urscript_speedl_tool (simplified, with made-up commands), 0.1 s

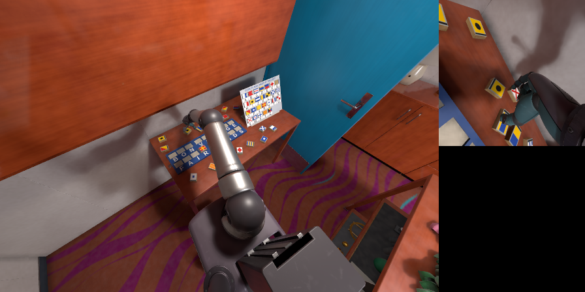R -222 825 795, 16 96 25, -84 0 54, 44, tips 15 6 124, 15 87 125, 7 44 74, -10 41 66, -22 39 59. Base. Camera 900, 0 81 59, 100 0 0

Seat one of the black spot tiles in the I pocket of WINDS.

speedl(in_tool([0.036, 0.044, 0.042, -0.05, -0.03, -0.07]), a=5)
rq_move(137)
set_thumb([0.000, 0.000, 0.000])
set_index([0.000, 0.000, 0.000])
set_middle([0.000, 0.000, 0.000])
set_ring([0.000, 0.000, 0.000])
set_little([0.000, 0.000, 0.000])
set_base([0.000, 0.000, 0.00])
